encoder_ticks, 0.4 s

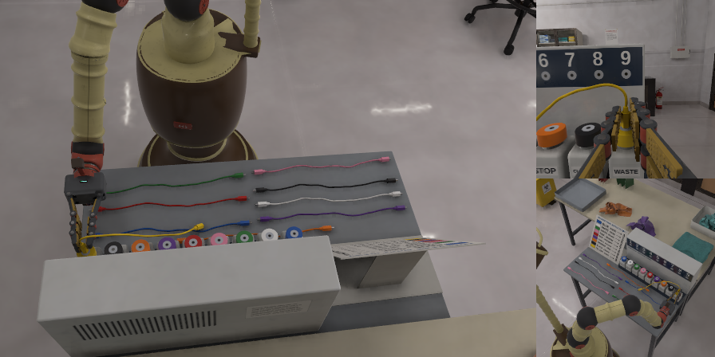R joints 21 23 56 81 142 76 11, 762 -103 868, 96 27 4, 27 -96 2, 14. Torso joints 89. Base. Camera 1243 291 1904, -57 1 -82, -10 99 8
2286,2305,2681,2974,3664,2912,2177,14,89,0,0,2048

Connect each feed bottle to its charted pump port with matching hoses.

2286,2312,2683,2973,3663,2904,2175,0,89,0,0,2048
